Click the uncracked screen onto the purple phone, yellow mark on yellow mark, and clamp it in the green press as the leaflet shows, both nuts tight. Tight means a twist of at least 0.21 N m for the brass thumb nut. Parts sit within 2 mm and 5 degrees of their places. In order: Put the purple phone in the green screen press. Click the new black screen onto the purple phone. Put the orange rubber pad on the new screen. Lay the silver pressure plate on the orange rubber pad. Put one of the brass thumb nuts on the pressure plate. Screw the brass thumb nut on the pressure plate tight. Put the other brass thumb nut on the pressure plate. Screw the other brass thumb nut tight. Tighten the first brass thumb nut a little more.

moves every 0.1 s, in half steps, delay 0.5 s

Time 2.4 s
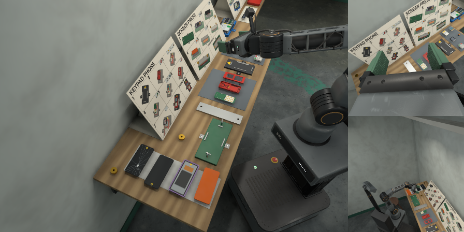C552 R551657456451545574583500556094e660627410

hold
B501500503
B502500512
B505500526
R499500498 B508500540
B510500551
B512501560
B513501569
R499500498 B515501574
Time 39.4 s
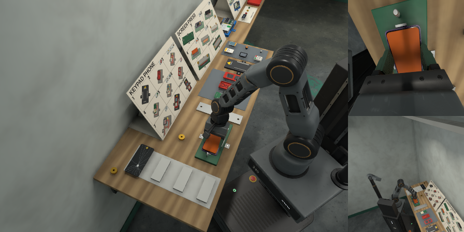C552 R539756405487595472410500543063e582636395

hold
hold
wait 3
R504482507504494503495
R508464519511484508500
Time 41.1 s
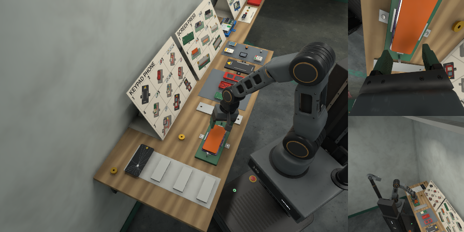C552 R550744425484599496405484473070e598629391

R524562528483466477500
R508546511492486489500
R503524501498496496500
R500510500
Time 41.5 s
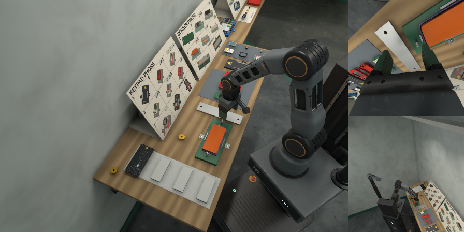C552 R561745439509599493434501425070e593633399

hold
hold
hold
hold
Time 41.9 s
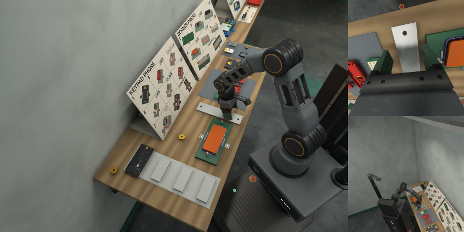C552 R566757446529595486457500410070e584643413

hold
R488500504
R474500511
R459500517
R451500519
R458500515
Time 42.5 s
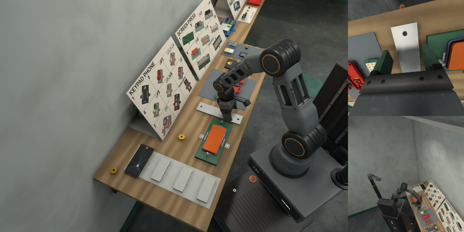C552 R566757446529595486457500410070e584643413

R472500510
R488500507
hold
R500500500
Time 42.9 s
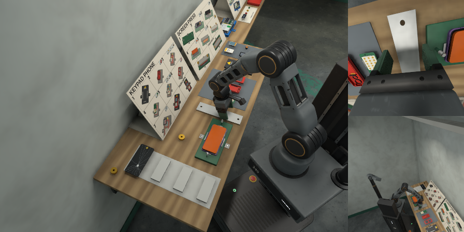C552 R559757449529595486457500410070e580646414

hold
hold
R500506500
R500514500
